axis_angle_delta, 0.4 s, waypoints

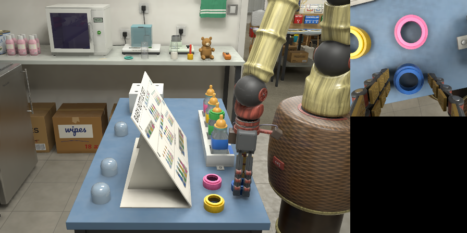R 452 156 27, 0 0 -100, -50 -87 0, 72. Base. Camera 924 867 578, -32 -86 -39, -94 35 1

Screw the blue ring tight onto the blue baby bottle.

position: -0.1 -0.1 -0.3; rotation: 0.36 -0.92 0.14 0.2; gripper: 4.2
